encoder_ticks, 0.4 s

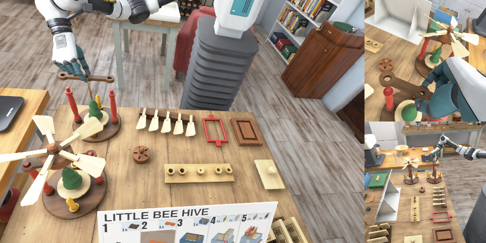R joints 43 56 58 76 -88 -23, 489 -571 265, -5 34 -94, 99 14 0, 13, tips 15 28 124, 15 67 125, 6 45 63, -10 43 56, -22 42 50. Torso joints 396. Base. Camera 1049 -298 714, -67 11 -74, -2 99 17
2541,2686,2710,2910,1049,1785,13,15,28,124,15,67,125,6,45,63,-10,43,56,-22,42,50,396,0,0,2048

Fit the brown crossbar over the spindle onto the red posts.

2521,2678,2688,2921,1081,1757,0,16,37,122,17,58,123,6,46,63,-10,42,56,-22,42,51,396,0,0,2048
